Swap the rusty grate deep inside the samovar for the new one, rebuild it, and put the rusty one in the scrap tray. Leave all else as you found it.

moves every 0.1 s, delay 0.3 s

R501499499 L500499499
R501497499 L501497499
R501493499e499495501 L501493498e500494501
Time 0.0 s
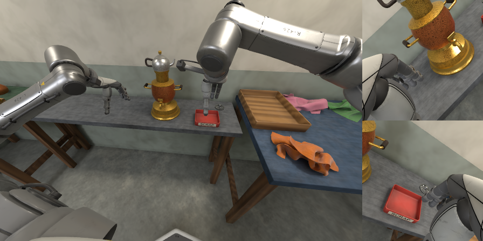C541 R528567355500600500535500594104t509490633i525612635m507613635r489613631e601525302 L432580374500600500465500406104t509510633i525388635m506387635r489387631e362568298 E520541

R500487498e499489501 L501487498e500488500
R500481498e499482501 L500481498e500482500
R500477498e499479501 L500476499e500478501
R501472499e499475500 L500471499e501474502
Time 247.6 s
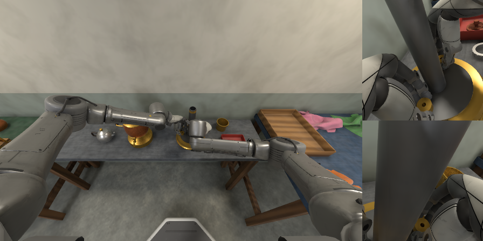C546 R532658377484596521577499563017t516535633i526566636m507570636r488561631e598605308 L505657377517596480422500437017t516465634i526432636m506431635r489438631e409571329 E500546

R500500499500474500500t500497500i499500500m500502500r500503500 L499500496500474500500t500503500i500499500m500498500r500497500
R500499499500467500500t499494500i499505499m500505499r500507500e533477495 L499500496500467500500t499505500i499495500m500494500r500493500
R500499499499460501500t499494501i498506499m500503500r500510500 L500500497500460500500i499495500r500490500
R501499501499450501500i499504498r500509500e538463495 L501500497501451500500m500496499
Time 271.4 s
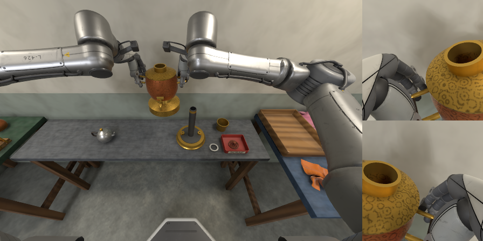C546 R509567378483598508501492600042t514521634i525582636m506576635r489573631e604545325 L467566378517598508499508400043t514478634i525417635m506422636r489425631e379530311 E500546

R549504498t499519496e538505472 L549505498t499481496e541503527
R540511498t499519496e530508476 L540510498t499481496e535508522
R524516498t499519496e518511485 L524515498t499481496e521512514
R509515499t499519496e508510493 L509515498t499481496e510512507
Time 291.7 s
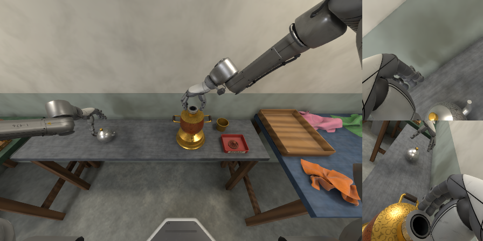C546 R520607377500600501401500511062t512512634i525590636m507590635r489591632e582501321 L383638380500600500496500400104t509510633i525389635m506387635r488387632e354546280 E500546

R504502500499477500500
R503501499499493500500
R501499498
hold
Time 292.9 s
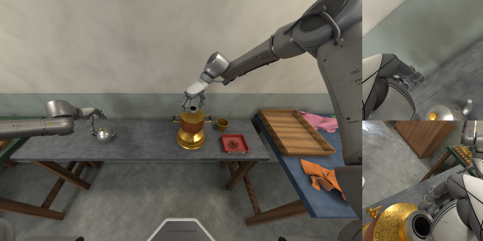C546 R520608377500600500408500460062t512512634i525590636m507590635r489591632e580513327 L383638380500600500496500400104t509510633i525389635m506387635r488387632e355546280 E500546

Rt501505500i500495500m500495500r500495500
Rt501505500m500495500
Rt501504500i500495500m500495500r500495500
R501499499500499500500t501504500i500495500m500495500r500495500
Ri500495500m500495500r500495500
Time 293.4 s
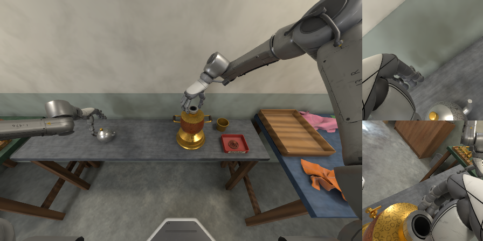C546 R520608377500600500408500460055t513515634i525586636m507587635r489587632e581514328 L383638380500600500496500400104t509510633i525389635m507387635r488387632e355546280 E500546

R501499499t501503501i500500499m500501500r500494500
Rt500507499i499495499m500498499
Rt501516498i499491499m500495499
R501499498500504500500t502522495i499486498m500492498e506506501
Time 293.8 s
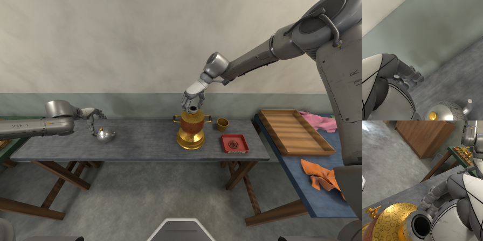C546 R520608377501600500409500459049t513518634i525583636m507583636r489581632e581514328 L383638380500600500496500400104t509510633i525389635m506387635r488387632e355546280 E500546

R501500498500524500500t501521496e529505494
R502500498501545500500t501523495i499485497m500491498r500498500
R502499497501557501500t501523495
R501499497501559501500t501522495
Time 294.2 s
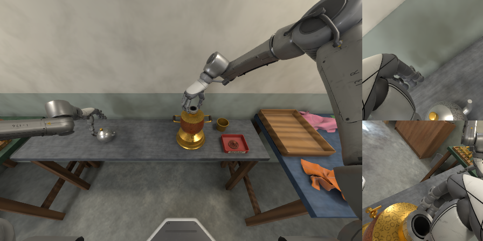C546 R520608377501600500407501464046t514520634i525582635m507583635r489578632e585514326 L383638379500600500496500400104t509510633i525389635m507387635r488387632e355546280 E500546

R499499497500559501500t501522495
R498499497500559500500t501522495
R498499498501560500500t502523495
R498498499501560500500t502524495e466483501
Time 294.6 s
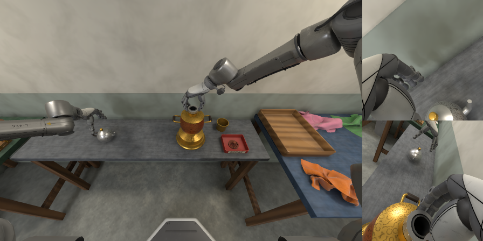C546 R519608377500600500408500540046t514521634i526582635m507583635r489576632e593505319 L383638380500600500495500400104t509510633i525389635m507387635r488387632e354546280 E500546

R499498499501559500500t502524495m500493499e473500508
R499499499501559499500t502524495i499488498e479516515
R499499499500559498500t502524495e469517517
R499499499500559499500t502525494
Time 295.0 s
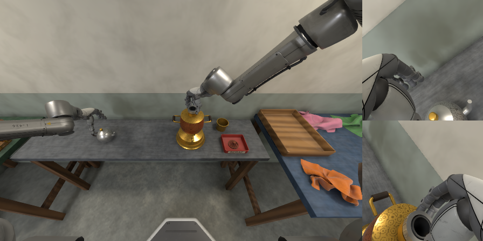C546 R519608378499600500469500595046t513519634i525581635m507582635r489576632e582497319 L383638380500600500496500400104t509510633i525389635m507387635r488387632e354546280 E500546

R499499499500559499500t502525494e443506510
R499499500501559499500t502525494
R500499501500559499500t502524495
R501499501500555499500t502524495e457520508
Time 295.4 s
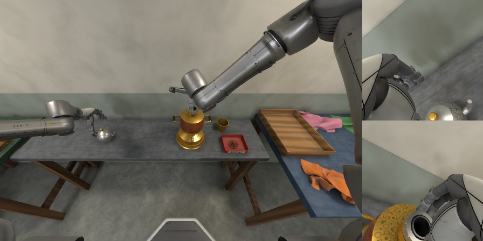C546 R519608378499600500541501591046t513519634i526581635m507582636r489576632e573502324 L383638380500600500496500400104t509510633i525389635m507387635r488387632e354546280 E500546

R500499500500536499500t502524495m500493498
R500499500500515499500t502524495
Rt502524495
Rt502523495
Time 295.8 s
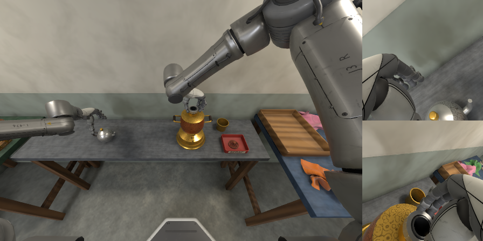C546 R519608378500600500597500526046t514520634i525581635m507582636r489576632e553507328 L383638380500600500496500400104t509510633i525389635m507387635r488387632e355546280 E500546

R501499499500500500500t502524495
Rt502524495
Rt502523495
Rt502523495
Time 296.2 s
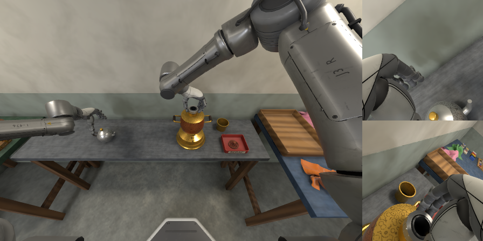C546 R519608378500600500598500520046t514520634i526582636m507582636r489576632e552507328 L383638380500600500496500400104t509510633i525389635m506387635r488387632e355546280 E500546

R501499499t502523495
Rt502523495
Rt502523495
Rt502523495
Rt502522495
Rt501511498i499494499m500496499
R501499500t500499500i500501500m500500501
R501499501500499500500m500501500r500501500
Ri500501500
R500499499500486500500t500500499i500501500m500501499r500502500
R500499498500464500500t500499500i500502500m500502500r500502500
R500498497500447501500t499495500i500505500m500505500r500506500
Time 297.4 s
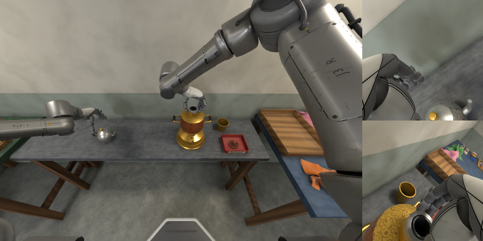C546 R519608378501600500598499521050t513518634i526583636m507584636r489577632e552507328 L383638380500600500496500400104t509510633i525389635m507387635r488387632e355546280 E500546

R501498496500442501500t499493500i500507500m500507499r500512500e543487493
R502499496500441501500t499495500i499505500m500505500r500512500e548493493
R502500496500441501500m500501500e555500493
R502500497500441501500m500499500e561509493
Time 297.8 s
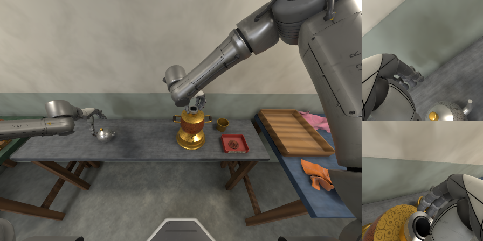C546 R519607378501600500566500575059t513514634i526588636m507589636r489583632e565502325 L383638380500600500495500400104t509510633i525389635m507387635r488387632e355546280 E500546

R503501497499441501500e565521493
R504500498499441501500
R505499499500441501500t500501500
R503499499500440502500
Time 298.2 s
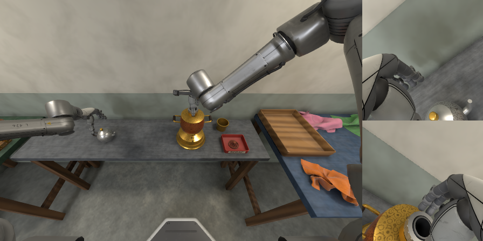C546 R518608377501600500489500599063t512511634i525590636m507590635r489591632e587504322 L383638380500600500495500400104t509510633i525389635m507387635r488387632e355546280 E500546

R502499500500441502500
R501498501500441502500e459483507
R501496501500441501500e463503514
R503499500499441500500e478528521
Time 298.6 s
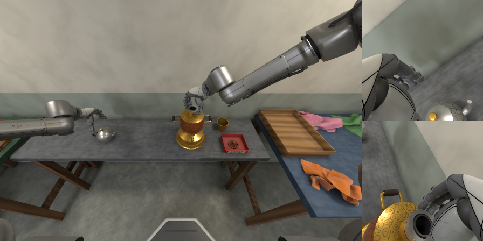C546 R519608377501600500425501566063t512512634i525590636m507590635r489591632e595505319 L383638380500600500495500400104t509510633i525389635m507387635r488387632e354546280 E500546

R504501500498441499500e488547524
R505501500498456499500e490543521
R505501499499479499500e494525511
hold
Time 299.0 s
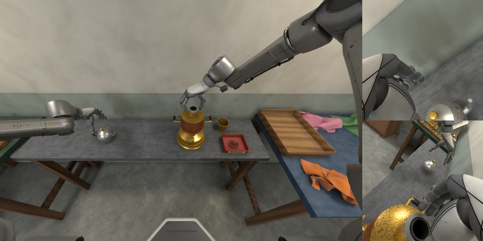C546 R519607377500600501403500477062t512512634i525590636m507590635r489591632e583509325 L383638380500600500496500400104t509510633i525389635m507387635r488387632e355546280 E500546

hold
R501498499
hold
Rt500502500i500498500m500498500r500498500
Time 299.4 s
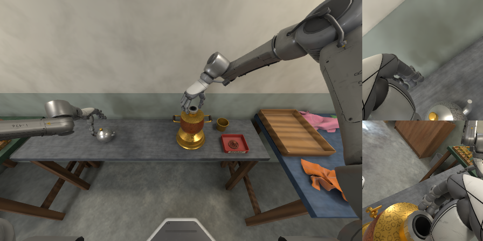C546 R520607377500600501408501460062t512512634i525590636m507590635r489591632e582514327 L383638379500600500496500400104t509510633i525389635m506387635r488387632e355546280 E500546

Rt501505500i500495500m500495500r500495500
R501499499500499500500e500507503
Rt501504500i500495500m500495500r500495500e500508503
R501499499t501504500i500495500m500495500r500495500
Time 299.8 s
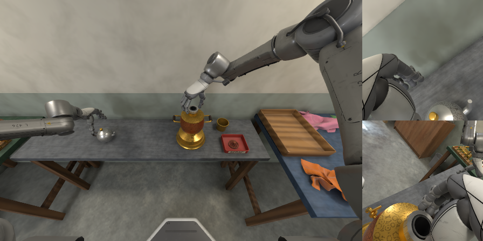C546 R520608377500600500408500460059t513513634i525588636m507588635r489589632e582514327 L383638380500600500496500400104t509510633i525389635m507387635r488387632e355546280 E500546

Ri500495500m500499500r500495500
Rt501504500i500500499r500495500
Rt500501500i500499500m500499500r500495500
Rt500509499i499494499m500495499
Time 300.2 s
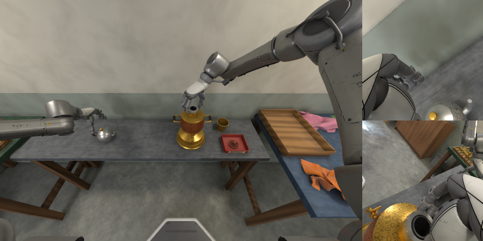C546 R520607377500600500409500459050t513518634i525584636m507584636r489583632e583516328 L383638380500600500496500400104t509510633i525389635m507387635r488387632e355546280 E500546

Rt501517497i499488498m500493498
R501500498500506500500t501522496i499485498m500491498
R501500498500526500500t501521496e522498493
R502500498500547500500t501522495i499486498m500491498r500499500
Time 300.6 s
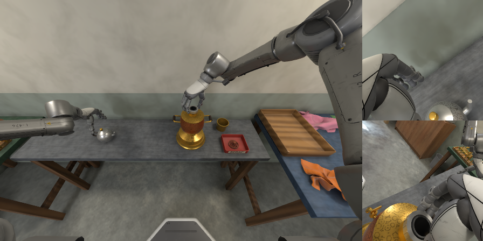C546 R520607377500600500409500459048t514520634i525583635m507584635r489578632e583516328 L383638380500600500496500400104t509510633i525389635m507387635r488387632e355546280 E500546

R502500498500557501500t501522495
R501500498501559501500t501522495
R500500498501559500500t501521495
R499500498501560500500t501521495
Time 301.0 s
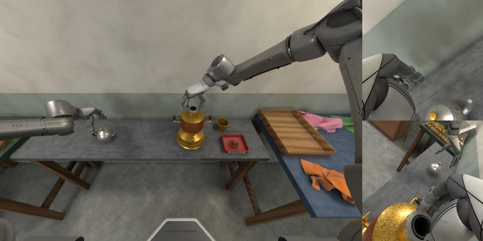C546 R519608377501600500401501512046t514521634i526582635m507584635r489577632e593510322 L383638380500600500495500400104t509510633i525389635m507387635r488387632e354546280 E500546

R499500499501559501500t501521495e470475497
R499499499501559501500t501522495e470487503
R500500499501559500500t502523495e475503510
R500500499500559499500t502523495e478518516
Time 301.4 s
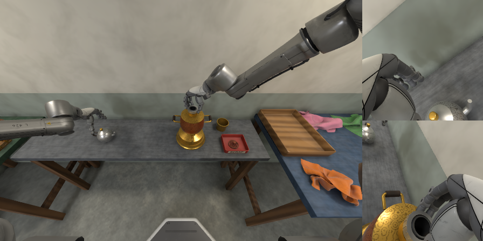C546 R519608377499600500443500582046t514520634i526581635m507583635r489577632e588498318 L383638380500600500496500400104t509510633i525389635m507387635r488387632e355546280 E500546

R500500499500559498500t502523495e468518517
R500500499500559499500t502523495
R500500499500559499500t502523495e443507511
R500500500500560499500t502523496m500493499
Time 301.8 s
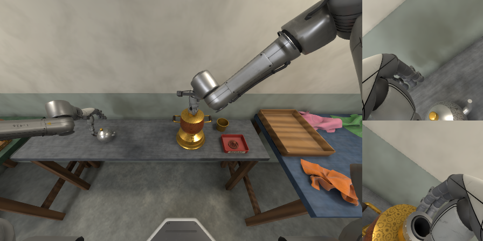C546 R519608378499600500523500597046t514520634i526581635m507583635r489577632e578502323 L383638380500600500496500400104t509510633i525389635m507387635r488387632e355546280 E500546

R501500500500560499500t502523496
R501500500500554499500t502523495e459519507
R501500499500533499500t502524495
R501500499500513499500t502524495
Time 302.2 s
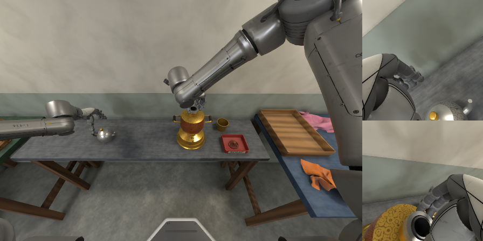C546 R519608378499600500582500557046t514520634i526581635m507583635r489577632e564504326 L383638380500600500496500400104t509510633i525389635m507387635r488387632e355546280 E500546

R501500499t502523495m500492498
Rt502523495
Rt501516497i498491499m500494499
Rt500505500i499497500m500498500
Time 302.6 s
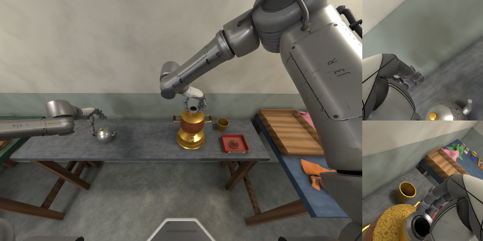C546 R519608378500600500598500520046t514520634i526581635m507583636r489577632e554508328 L383638380500600500496500400104t509510633i525389635m507387635r488387632e355546280 E500546

R501500499500499500500t500499500i500501500m500501500
Rr500501500
R501500499500495500500t500499500i500501500m500501500r500502500
R500499499500475500500m500501500
R500498498500455500500t500497500i500503500m500504500r500504500
R501498496500444501500t499493500i500507500m500506500r500509500e538485494
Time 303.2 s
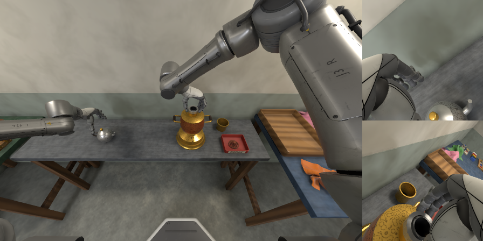C546 R519608378501600500598499522050t513518634i526583636m507584636r489577632e554508328 L383638380500600500496500400104t509510633i525389635m507387635r488387632e355546280 E500546

R501498496500441501500t499493500r500512500e546489493
R501499496500440501500t499496500m500502500e553497493
R501500497500441501500t500499500i499501500e559504492
R502499497500440501500t500501500r500501500
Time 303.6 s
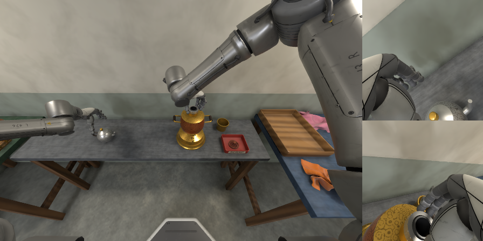C546 R519608378501600500567499575059t512513634i526588636m507589636r489584632e568502325 L383638380500600500495500400104t509510633i525389635m507387635r488387632e355546280 E500546

R503499497499440501500e559519491
R504499498499441501500
R504499499500441502500
R502499500500441502500
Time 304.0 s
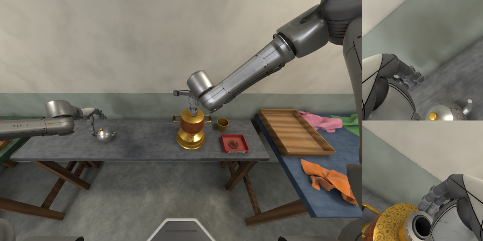C546 R519608377502600500489500599063t512511634i525590636m507590636r489591632e590505321 L383638380500600500495500400104t509510633i525389635m507387635r488387632e355546280 E500546

R501498501500440502500e465479503
R501496502501440501500
R503497500500441500500e464510516
R502498499499441500500e479533522
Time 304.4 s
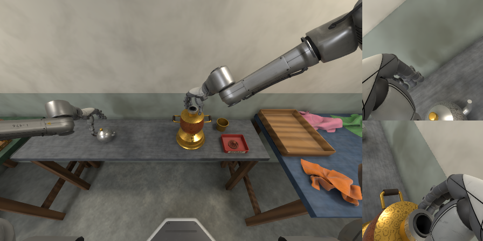C546 R519609377501600500419501558063t512511634i525590636m507590636r489591632e590502319 L383638380500600500496500400104t509510633i525389635m507387635r488387632e354546280 E500546

R504500499498446500500e488545523
R505500500498467499500e492534516
R503500499499488499500
hold
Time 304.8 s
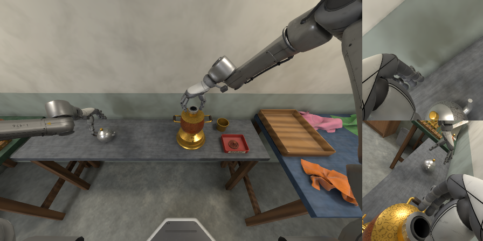C546 R519608377500600502401500488063t512511634i525590636m507590636r489591632e582506324 L383639380500600500496500400104t509510633i525389635m507387635r488387632e355546280 E500546

hold
hold
Rm500499500
Rt501504500i500497500m500496500r500496500
